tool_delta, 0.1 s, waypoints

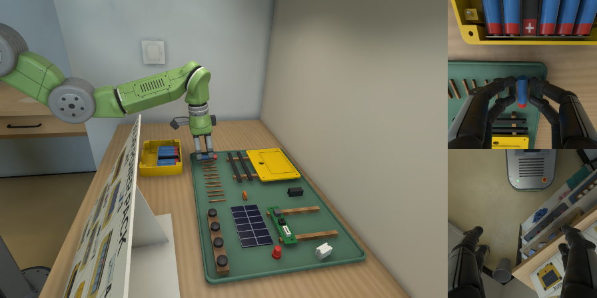R -445 275 115, 0 100 0, 54 0 84, 126, tips 18 -74 147, 18 74 147, -18 74 147, -18 -74 147. L -46 410 690, 12 99 2, -18 0 98, 22, tips 18 19 147, 18 -19 147, -18 -19 147, -18 19 147. Base. Camera 1237, 2 49 87, 100 -5 0

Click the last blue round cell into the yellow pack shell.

R500500500500500500500 L500500504501500499501t500500500i500499500m500500500r500500500 B500500500
